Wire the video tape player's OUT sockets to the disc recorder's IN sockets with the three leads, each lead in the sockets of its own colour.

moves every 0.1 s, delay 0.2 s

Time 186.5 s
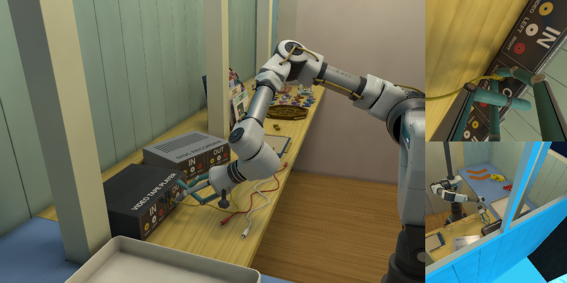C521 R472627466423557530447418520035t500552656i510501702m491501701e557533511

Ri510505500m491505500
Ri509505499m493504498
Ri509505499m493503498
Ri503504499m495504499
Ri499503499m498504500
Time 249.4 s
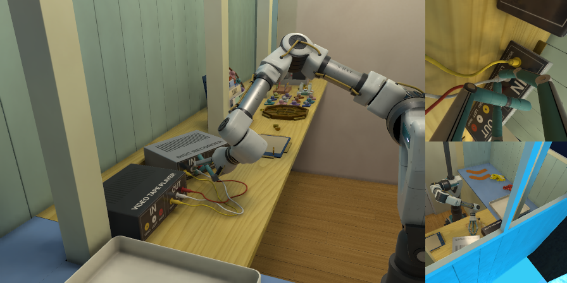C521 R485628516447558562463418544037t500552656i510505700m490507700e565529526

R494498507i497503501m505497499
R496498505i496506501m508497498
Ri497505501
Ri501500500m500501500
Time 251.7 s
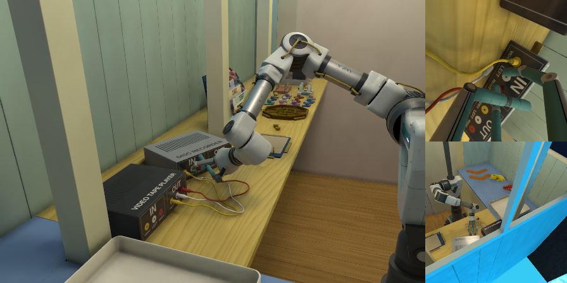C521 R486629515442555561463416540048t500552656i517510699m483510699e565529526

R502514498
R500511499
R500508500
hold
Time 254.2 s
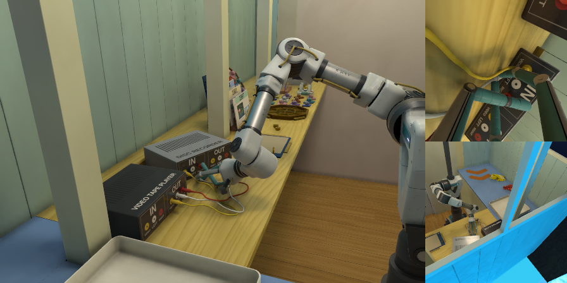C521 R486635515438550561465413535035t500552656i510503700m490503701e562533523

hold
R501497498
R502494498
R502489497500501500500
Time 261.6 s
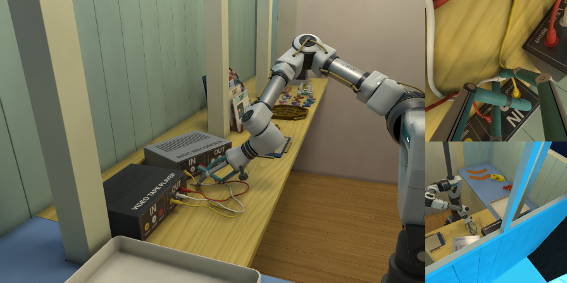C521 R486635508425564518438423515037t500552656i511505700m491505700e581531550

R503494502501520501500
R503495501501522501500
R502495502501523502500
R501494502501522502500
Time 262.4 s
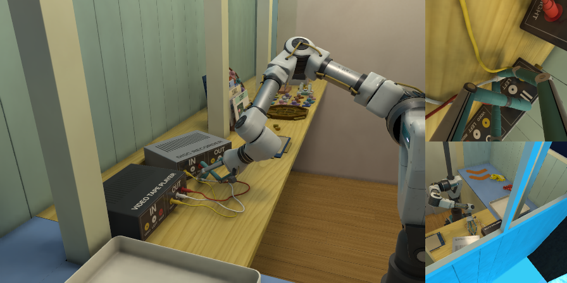C521 R488633512437561548451421538036t500552656i511503699m491505699e569533537

R495488504503512502500
R496490503502509502500
R498493501501506501500
hold
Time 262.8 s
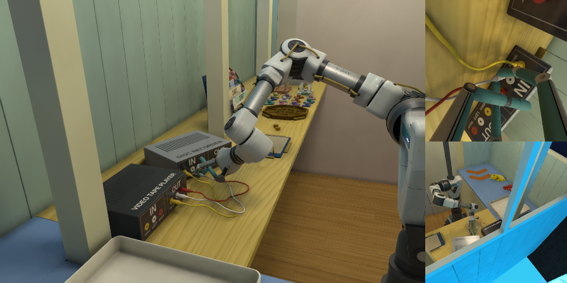C521 R487629514444559558459419543036t500552656i511502699m491505699e566534533

hold
hold
hold
R500499500501500501500
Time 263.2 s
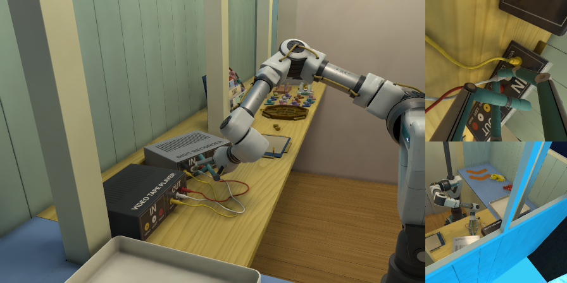C521 R486628515447558562462419544036t500552656i511502699m491505699e565534531

R500499501502501502500
R499499502
R498499503
R497499503
R496499504
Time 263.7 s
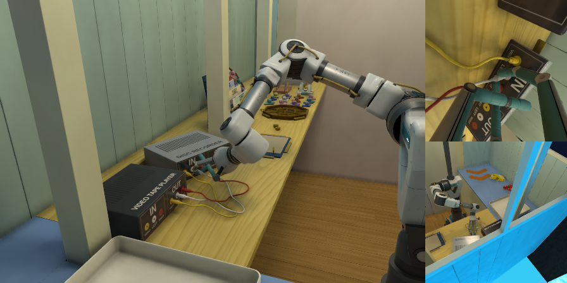C521 R486628515447557563463418543036t500552656i511502699m491505699e565534530

R495499503
R495499503
R494498503
R494498505
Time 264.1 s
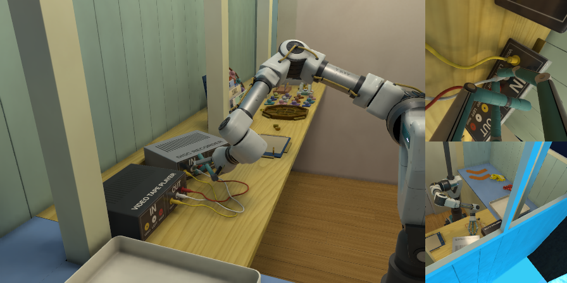C521 R485628517447556563464417543036t500552656i511501699m491504699e565534531

R495498505
R496498505
hold
hold
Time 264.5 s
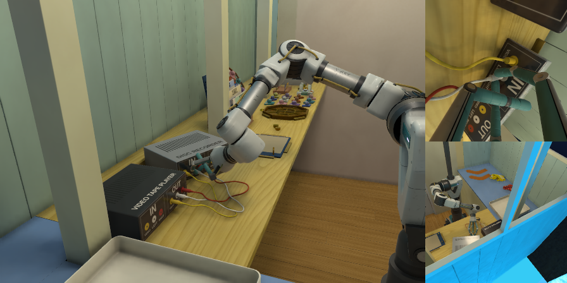C521 R483628518447557563464418543034t500552656i508497697m491504699e565535531

hold
Ri504505502m494500501
hold
Rm495500501
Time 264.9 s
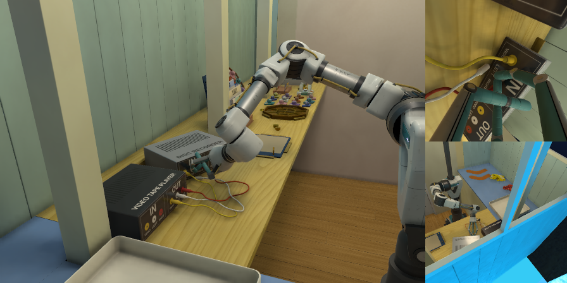C521 R483628519447556563464417543029t500552656i505500697m496505698e565535531

Ri509506501m491505501
hold
hold
hold
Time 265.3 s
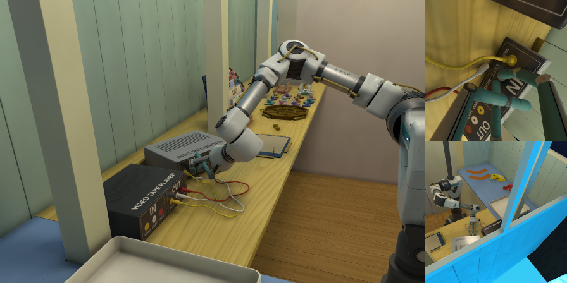C521 R483628519447556563464417543038t500552656i511506699m489506699e565535531

hold
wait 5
R504500495501499501500
R508501492502497502500
R513503488504495503500
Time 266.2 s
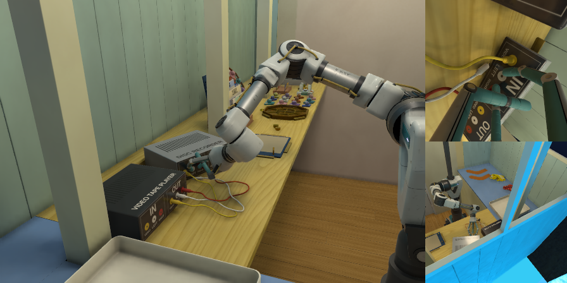C521 R483628519447556563464417543048t500552656i517510700m483510700e565535531

R515505486505494504500
R513510488504495504500
R508514492503496503500
R503516496
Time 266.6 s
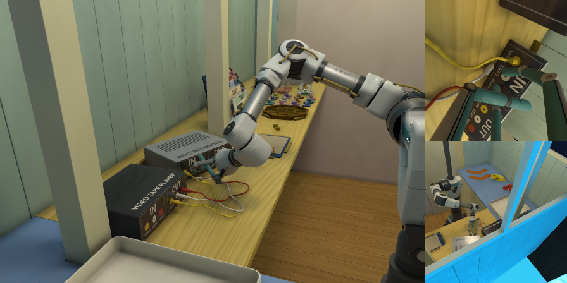C521 R486629516442552562464415538048t500552656i517510700m483510700e564534530

R501515499
R499511500
R499508501
R499505501
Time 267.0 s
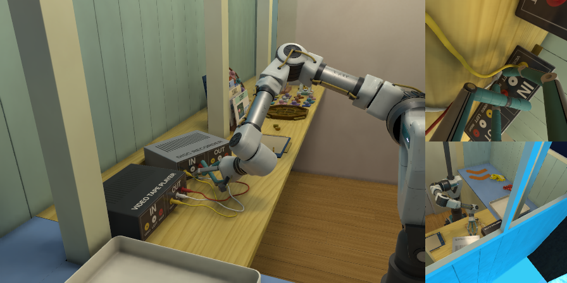C521 R487633514439550562465413536048t500552656i517510700m483510700e562537529

hold
R499502500
hold
hold
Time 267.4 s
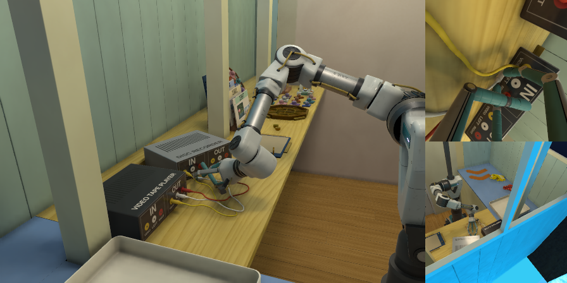C521 R486635515439550562465413536049t500552656i517511700m483512700e562538528

R504500499498497499500
R507499498497494497500
R508498498
R506498498498496498500
hold
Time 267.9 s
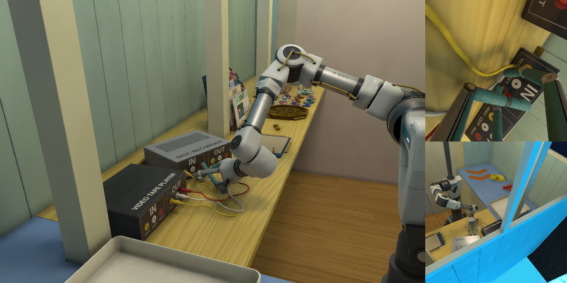C521 R487635514438552559463414536049t500552656i517511700m484513700e564537531

R502499498500499500500
hold
R501499499
Ri491494500m508492500
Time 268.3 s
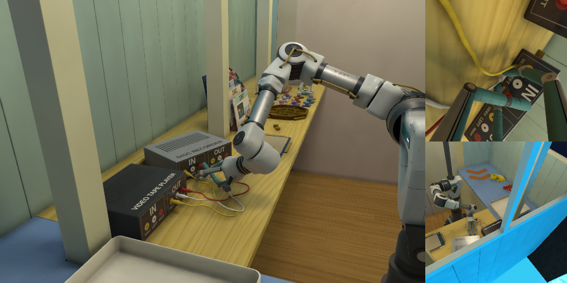C521 R488635514437553557461415536048t500552656i517510700m485512700e564536532

hold
hold
hold
Ri496499499m503496499
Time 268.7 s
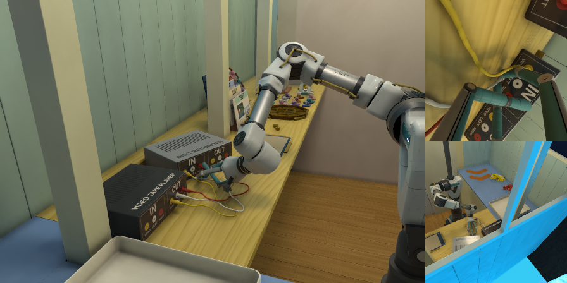C521 R488635514437553557461415536038t500552656i510506700m490508700e564536532

Ri495499499m504494498
Ri494499499m505493498
Ri493500499m506494498
hold
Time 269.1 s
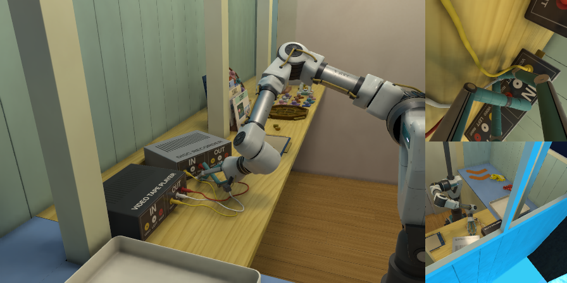C521 R488635514437553557461415536034t500552656i508504700m491505700e564536532

Ri494501498m507498497
hold
hold
R502499498499499499500
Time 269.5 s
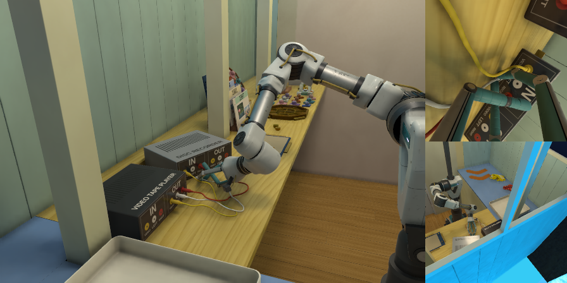C521 R488635514437553557461415536033t500552656i507504700m491502700e564536532

R504498496497497497500
R506498495496496496500
R507497494496496495500
R507498494496496495500
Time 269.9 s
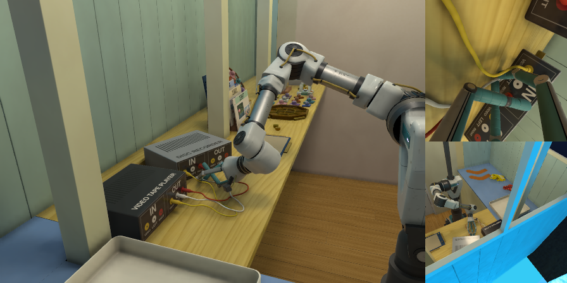C521 R489635514437555555459416536033t500552656i508505700m492503699e566536533

R506498494496496495500
R504498495
R503498497498498498500
hold
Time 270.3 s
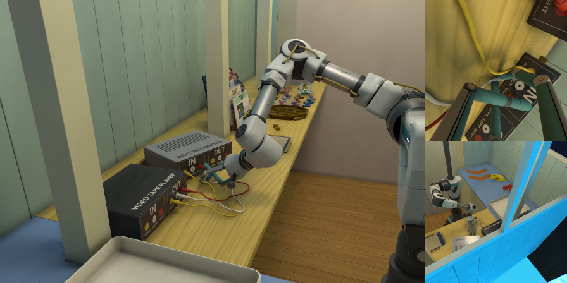C521 R490635512438560551454420538033t500552656i507505700m492503699e568534536

hold
hold
Ri507504500m491505500
Ri509505499m493504498
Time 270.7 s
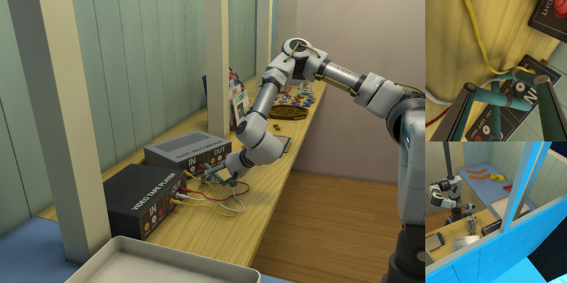C521 R491635511438562548452421538033t500552656i507505700m492503699e569534537

Rm493504498
Ri505502500m495503500
Ri501500501m498502502
Ri499499501m500502502
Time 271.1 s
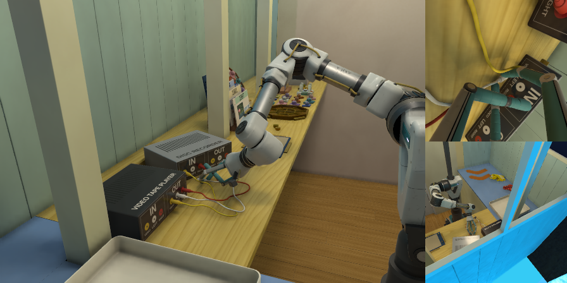C521 R491635511438562548452421538044t500552656i515509699m486506697e569534537

Rm501501501
hold
hold
R499499502500497499500
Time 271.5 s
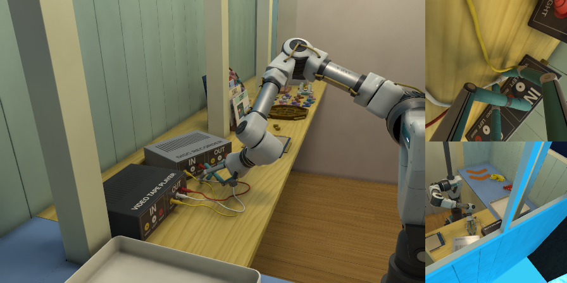C521 R491635511438562548452421538045t500552656i515509700m484508699e569534537

R497500504499493498500
R497500506498491498500e514495516
R497500506498491498500e514496516
hold
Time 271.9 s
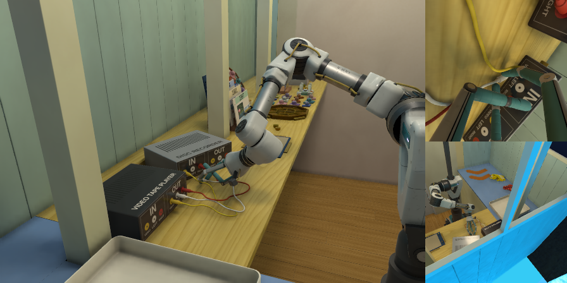C521 R490635512437563546449422537045t500552656i515509700m485508699e570534539

hold
hold
hold
hold
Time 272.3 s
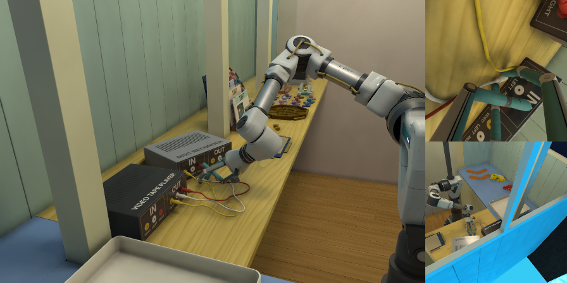C521 R490636513435564541446423535044t500552656i515509700m485507699e573532542

Ri494497500m505498501
hold
hold
Rm503500499
Ri496498499m505500499
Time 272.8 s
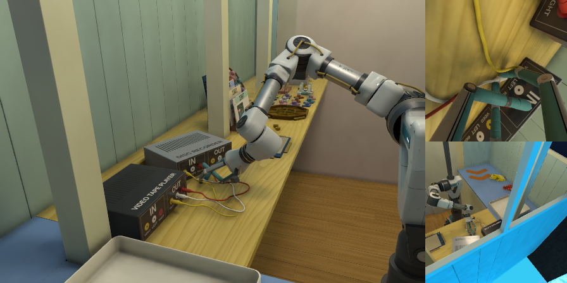C521 R489636513435564541446423535039t500552656i511507700m488505700e573532542

Ri495497498m506500499
Ri493497497m507500499
hold
Ri491497496m507500498
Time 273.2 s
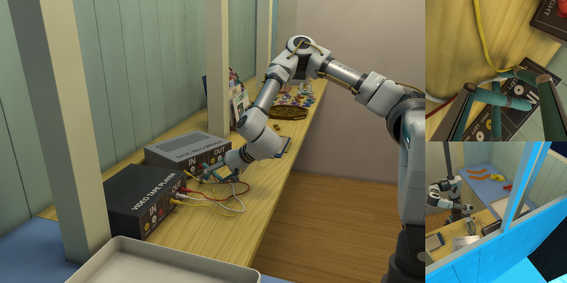C521 R489636513435564541446423535038t500552656i511506700m490506700e573532542

hold
hold
R500496499
R500493499
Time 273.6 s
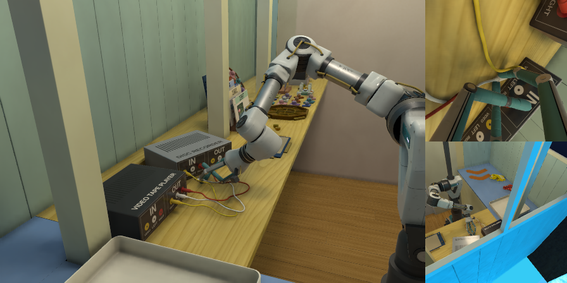C521 R489636513435564541446423535037t500552656i510505699m490506700e573532542

R500488500
R500484500501502501500
R499483501502506502500
R497484502503510503500
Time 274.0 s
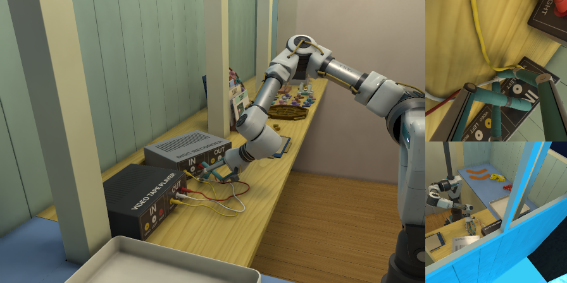C521 R489634513435564541446423534037t500552656i510504699m490506700e574531542

R496487502503512504500
R496490502503511504500
R498494501502508503500
hold
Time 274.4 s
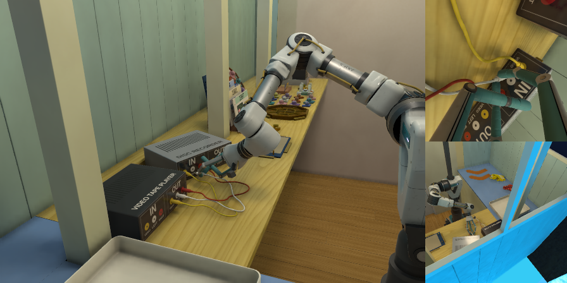C521 R489629515437562547451421537037t500552656i510504699m490506700e573530540

hold
hold
hold
R500499501500503500500
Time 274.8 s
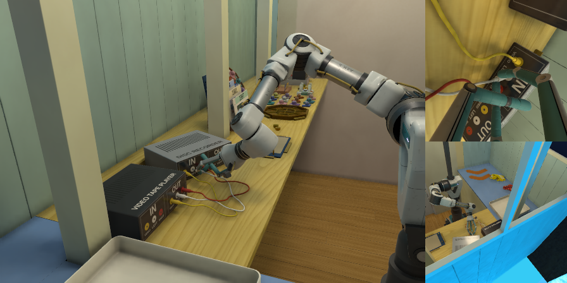C521 R488628516439559552455419539037t500552656i510504699m490506700e571530537

R500500502501505500500
R499500503
R499500502
R498499503500501500500
R497499503
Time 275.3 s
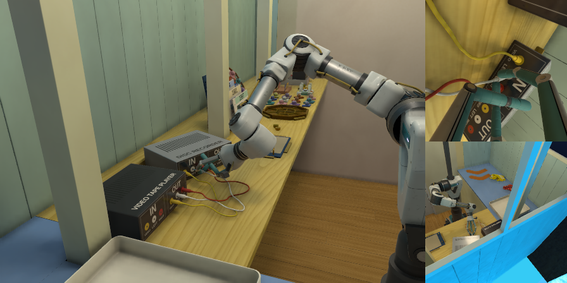C521 R488628517441559555457419540037t500552656i510504699m490506700e570531536

hold
hold
hold
hold
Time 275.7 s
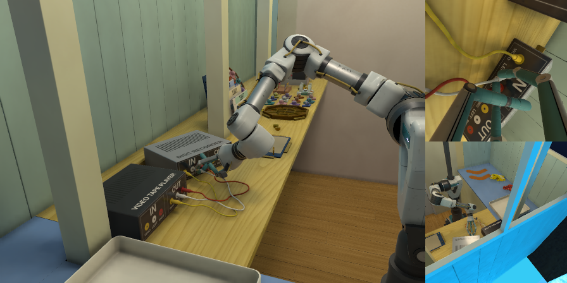C521 R487628518441559555457419541037t500552656i510504699m490506700e570531536

R500498498500502500500
R498498497500503500500
R497498495500505500500
R495498495500506500500
R494498495500506500500
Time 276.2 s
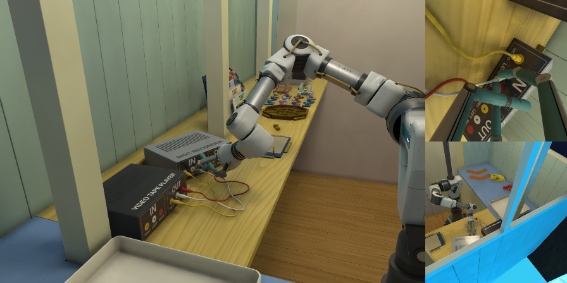C521 R487628518442559556458419542037t500552656i510504698m490506700e569531535

R494498495500506500500
R495498497500505500500
R495499498
hold
